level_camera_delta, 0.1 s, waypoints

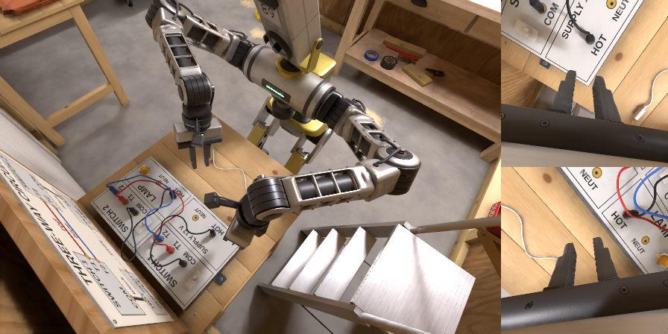R -115 601 360, -4 95 -32, -93 -15 -34, 24. L -17 601 171, -29 96 0, 39 12 91, 24. Base. Camera 737, 3 86 50, 100 -4 0

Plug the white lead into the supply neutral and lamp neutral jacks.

R480496559530488514500 L537497534486509470500 B500500500
